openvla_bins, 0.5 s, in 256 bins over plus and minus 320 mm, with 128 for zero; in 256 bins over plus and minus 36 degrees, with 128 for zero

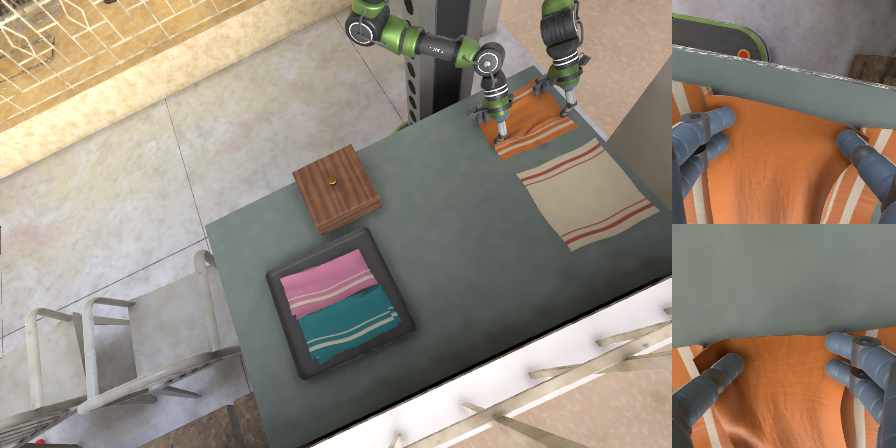R 472 -289 1192, 21 37 90, -34 -84 42, 64, tips 0 -41 145, 12 40 146, -12 40 146. L 657 -374 1185, 20 37 91, 46 78 -42, 82, tips 0 51 146, 12 -46 147, -12 -51 147. Base. Camera 1081, -20 -38 -90

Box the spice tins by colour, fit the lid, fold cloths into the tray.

128 128 127 128 128 128 136 128 134 128 128 120 128 128 122 128 127 128 127 128 128 128 244 128 130 127 128 124 127 128 132 129 128 128 128
